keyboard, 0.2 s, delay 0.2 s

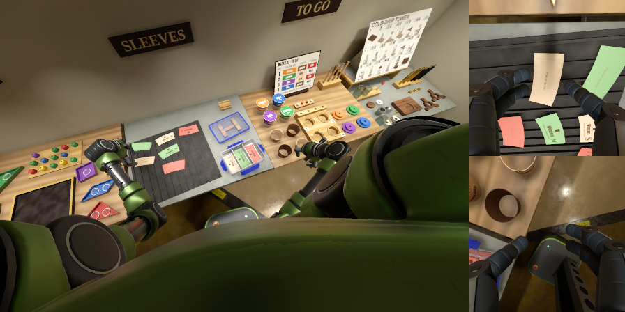R 344 713 308, 12 98 14, 75 0 -67, 48, tips 0 -33 145, 12 32 147, -12 32 146. L -552 790 345, 0 100 -1, -24 0 97, 44, tips 0 31 146, 12 -30 147, -12 -30 147. Base. Camera 866, 0 91 41, 100 0 0

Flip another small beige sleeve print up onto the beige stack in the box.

L> f22
